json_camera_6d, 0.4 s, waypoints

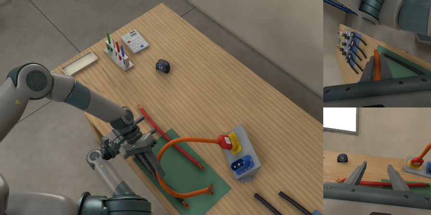R -63 76 1329, 78 -54 31, 62 67 -40, 70. L -9 250 1146, 52 82 24, -70 24 67, 17. Camera 1288, -3 -51 -86
{"right": {"position": [-0.063, 0.076, 1.329], "rotation": [-0.011, -0.504, -0.864, 0.620, 0.674, -0.401], "gripper": 0.070}, "left": {"position": [-0.009, 0.250, 1.146], "rotation": [-0.494, 0.515, -0.701, -0.699, 0.244, 0.672], "gripper": 0.017}}

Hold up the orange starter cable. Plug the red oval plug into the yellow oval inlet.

{"right": {"position": [-0.062, 0.076, 1.329], "rotation": [-0.012, -0.504, -0.864, 0.621, 0.673, -0.401], "gripper": 0.070}, "left": {"position": [-0.013, 0.253, 1.151], "rotation": [-0.493, 0.513, -0.702, -0.706, 0.235, 0.668], "gripper": 0.058}}
